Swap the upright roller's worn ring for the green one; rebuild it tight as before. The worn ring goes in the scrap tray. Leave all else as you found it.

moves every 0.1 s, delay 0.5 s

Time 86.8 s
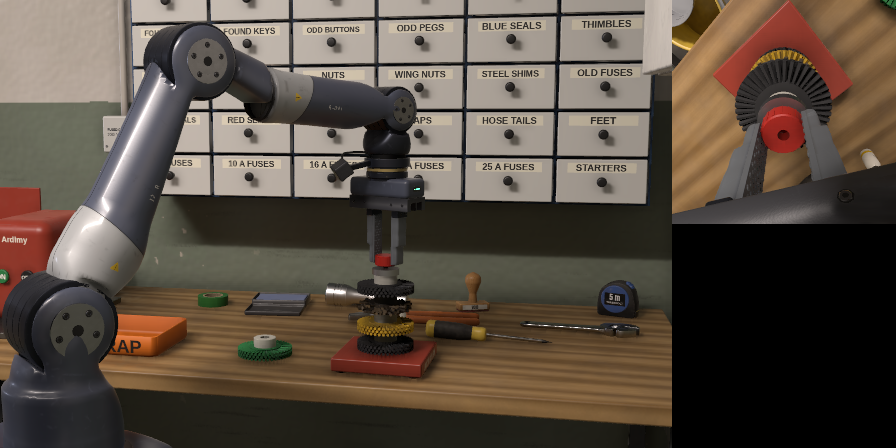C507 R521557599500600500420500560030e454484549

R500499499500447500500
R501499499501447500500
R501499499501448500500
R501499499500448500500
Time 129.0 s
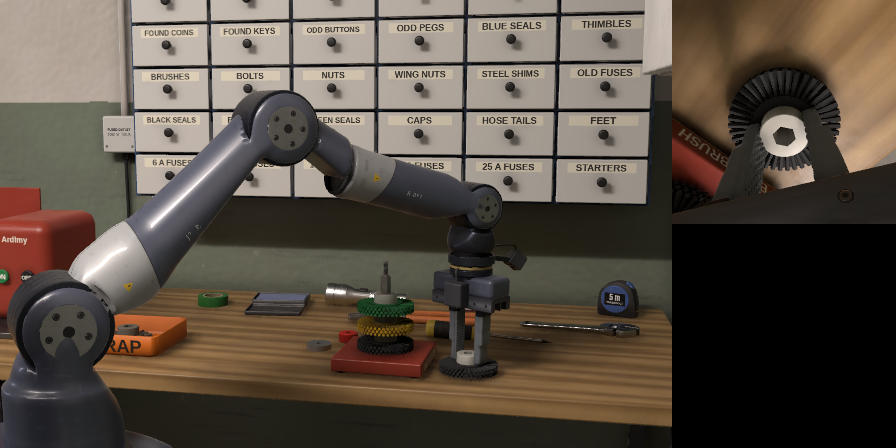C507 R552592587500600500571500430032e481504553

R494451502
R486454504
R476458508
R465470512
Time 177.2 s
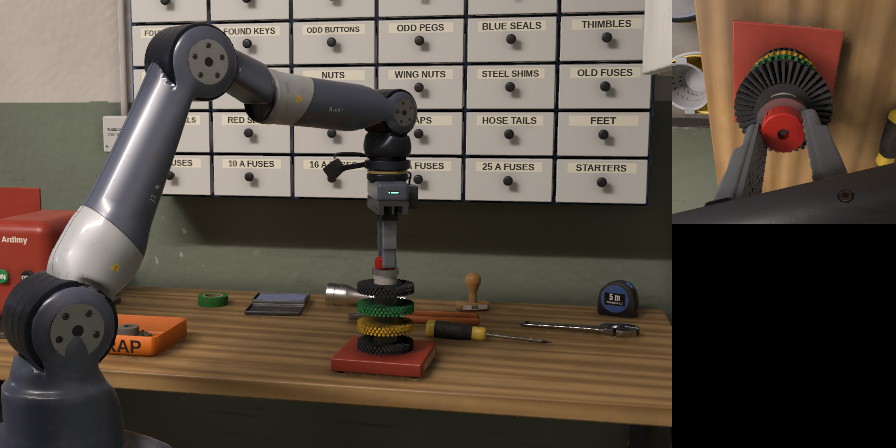C507 R521558599500600500496500600031e455484549

R500499501499542500500
R500499501499533500500
R501499501500529500500
R501499501500527500500
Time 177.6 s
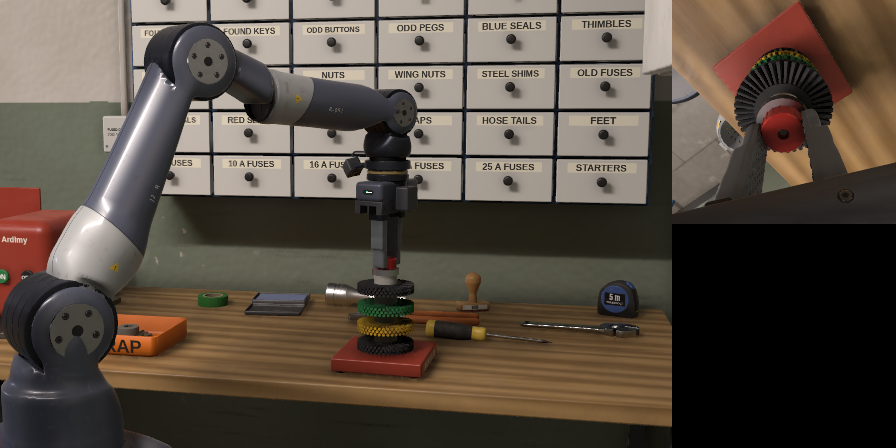C507 R521558599500600500554500584031e455484549

R501499501500527500500
R501499501500527500500
R501499501501521500500
R501499501501511500500
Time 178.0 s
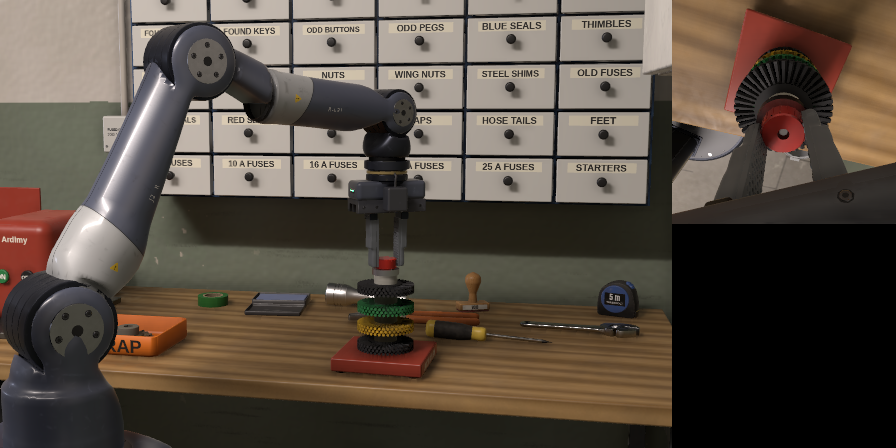C507 R521558598500600500596500529031e455484549

hold
hold
R501499499500508500500
R501499499500517500500
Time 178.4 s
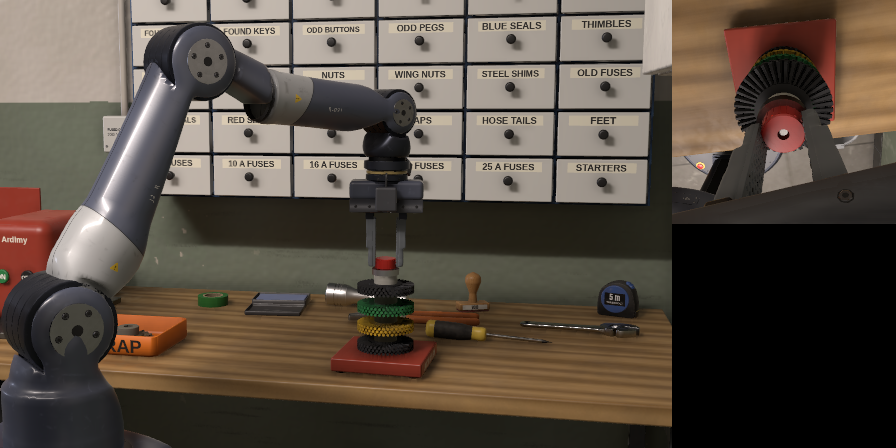C507 R521558599500600499600500490031e455484549

R501499499500520500500
R501499499500520500500
R501499499500513500500
hold
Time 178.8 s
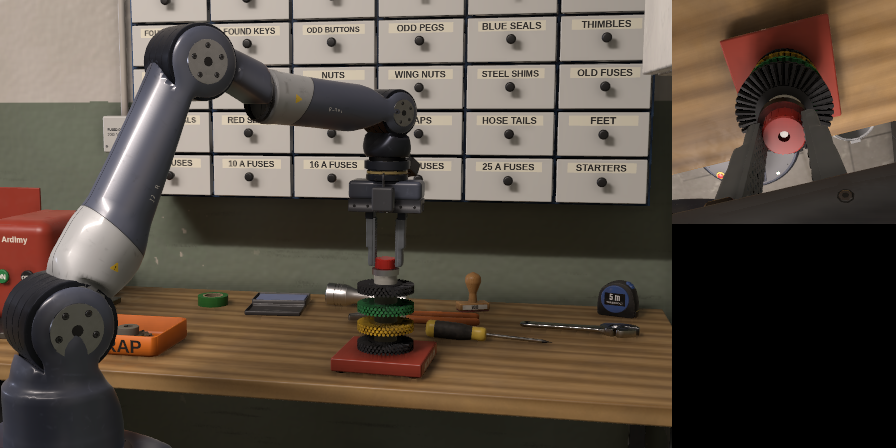C507 R521558599500600500598500481030e455484549

R501499499500503500500
hold
hold
R501499499500502500530
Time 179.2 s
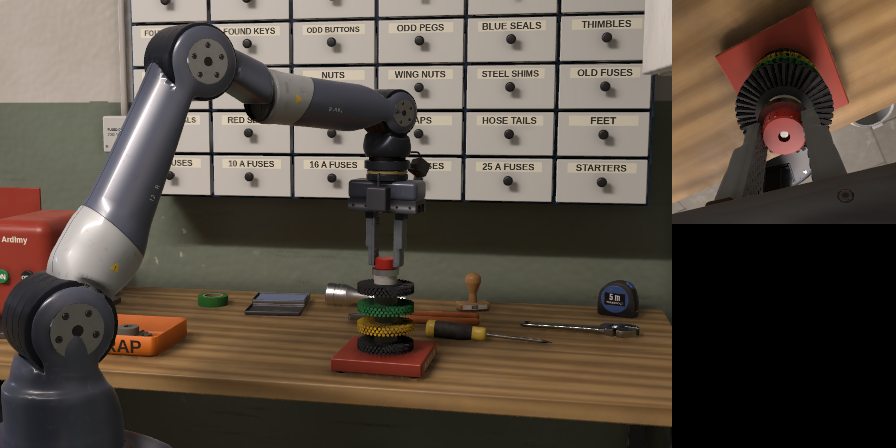C507 R521558599500600500590501457030e455484549

hold
hold
hold
hold
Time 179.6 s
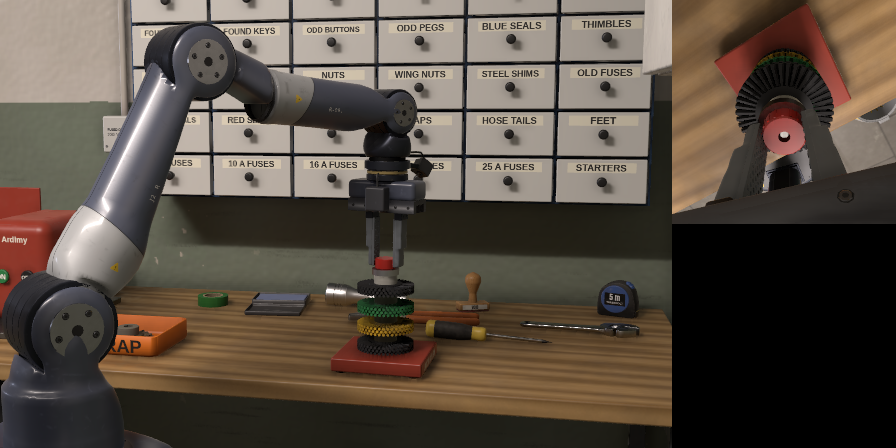C507 R521558599500600500589501454030e455484549

hold
R499498499500500500540
R499491499500500499540
R499482499500500499540
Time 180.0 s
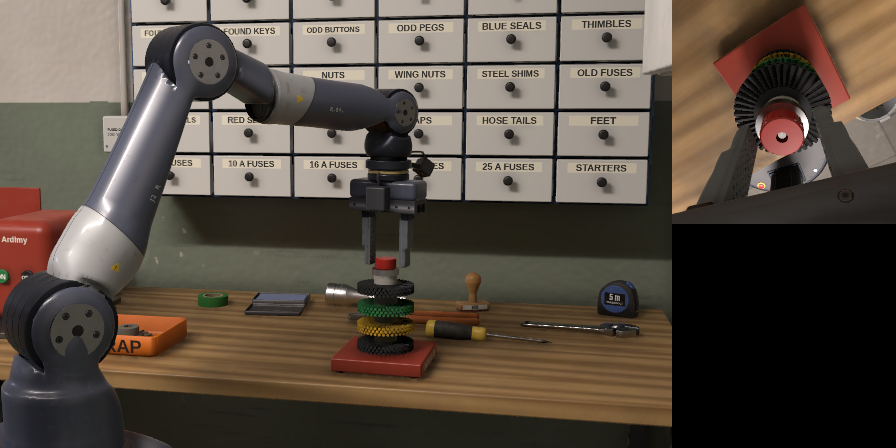C507 R521558599500600500588501453048e455484549

R497468498500500500535
R493458495
R482461487
R473471479
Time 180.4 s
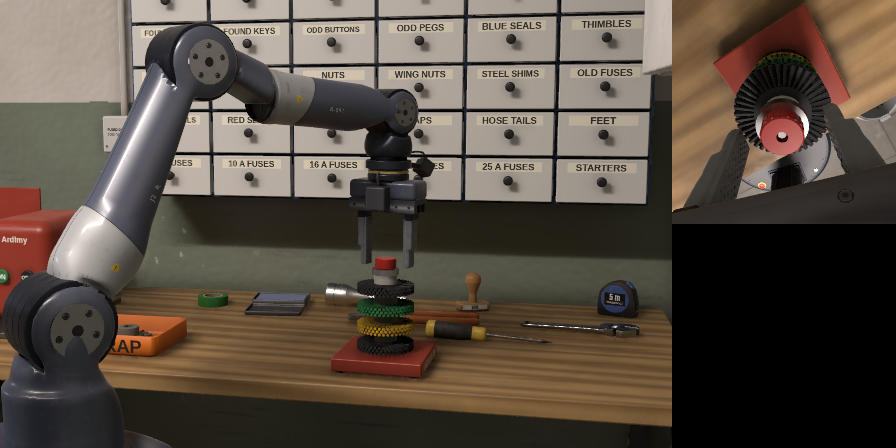C507 R521558599499600500588501452066e455484549

R474483480
R482493486
R491498493
R497499497
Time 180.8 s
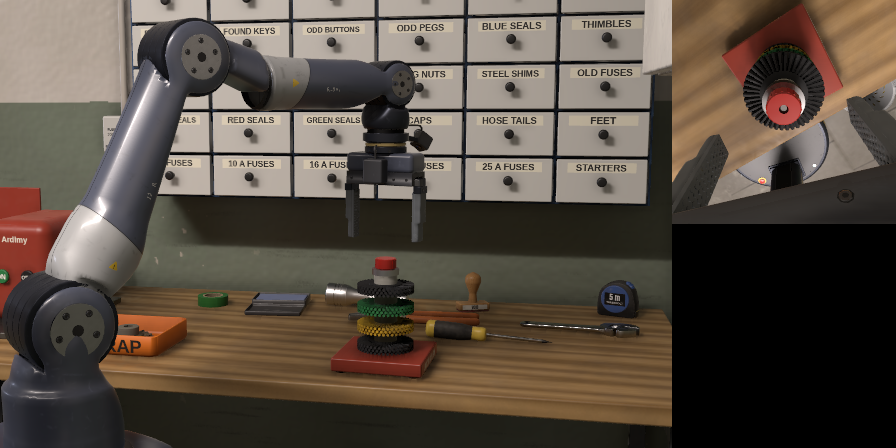C507 R520545598500600500588500452102e452482547

hold
hold
hold
hold
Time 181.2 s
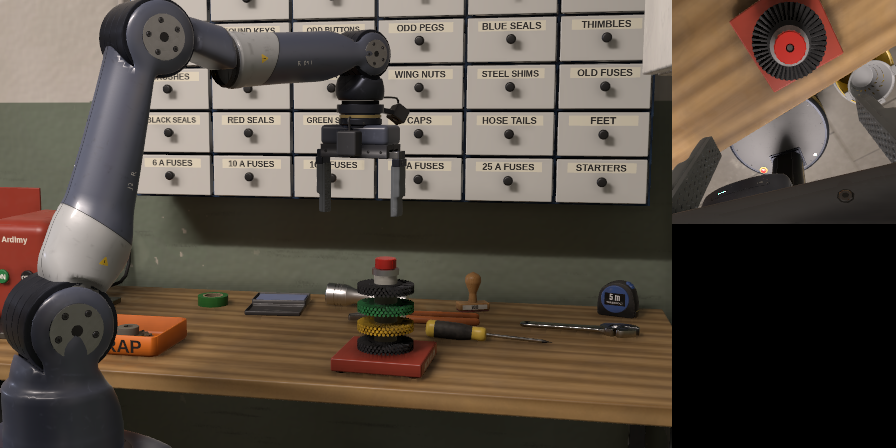C507 R510537590500600500588500452110e442477540

hold
hold
hold
hold
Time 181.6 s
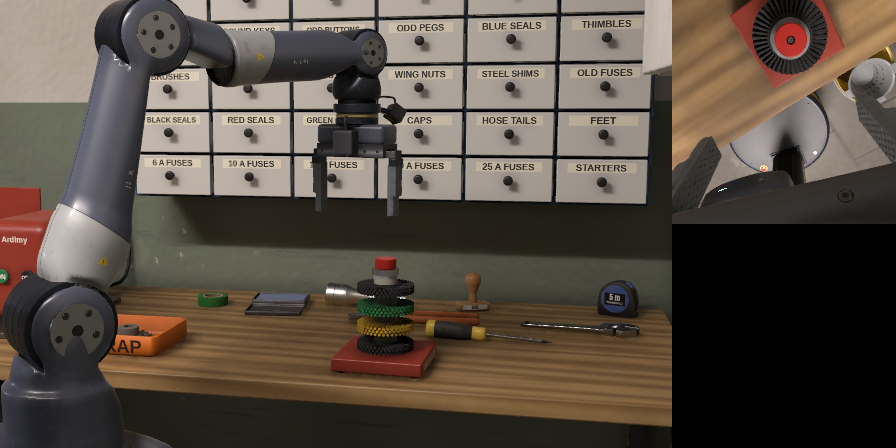C507 R509537590500600500588500452110e442476539

hold
hold
hold
hold
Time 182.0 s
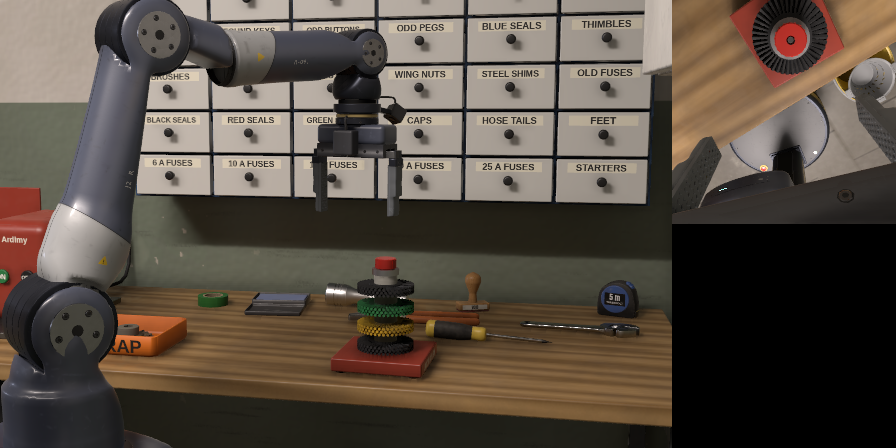C507 R509537590500600500588500452110e442476539

done
